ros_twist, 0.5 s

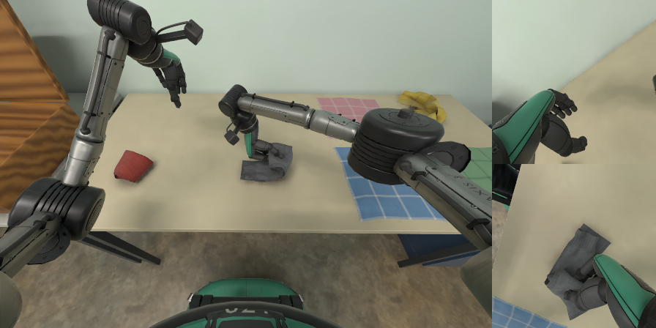R 497 -97 844, -16 -89 -42, 7 42 -91, 4, tips 16 31 125, 22 50 126, 4 50 126, -13 47 122, -28 49 110. L 585 182 1005, 0 1 -100, -100 -6 0, 51, tips 15 -14 124, 21 -79 125, 4 -80 125, -12 -80 121, -27 -82 109. Base. Head 0 45. Camera 136 0 1283, 61 0 -79, 0 -100 0

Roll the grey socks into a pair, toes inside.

right_twist: {linear: {x: 0.000, y: 0.017, z: -0.021}, angular: {x: -0.38, y: 0.05, z: 0.03}}
right_gripper: {position: 0.000}
right_thumb: {thumb_x: 0.000, thumb_y: 0.000, thumb_z: 0.000}
right_index: {index_x: 0.000, index_y: 0.000, index_z: 0.000}
right_middle: {middle_x: 0.000, middle_y: 0.000, middle_z: 0.000}
right_ring: {ring_x: 0.000, ring_y: 0.000, ring_z: 0.000}
right_little: {little_x: 0.000, little_y: 0.000, little_z: 0.000}
left_twist: {linear: {x: 0.000, y: 0.000, z: 0.000}, angular: {x: 0.00, y: 0.00, z: 0.00}}
left_gripper: {position: 0.051}
left_thumb: {thumb_x: 0.000, thumb_y: 0.000, thumb_z: 0.000}
left_index: {index_x: 0.000, index_y: 0.000, index_z: 0.000}
left_middle: {middle_x: 0.000, middle_y: 0.000, middle_z: 0.000}
left_ring: {ring_x: 0.000, ring_y: 0.000, ring_z: 0.000}
left_little: {little_x: 0.000, little_y: 0.000, little_z: 0.000}
cmd_vel: {linear: {x: 0.000, y: 0.000}, angular: {z: 0.000}}
head: {pan: 0.00, tilt: 0.00}
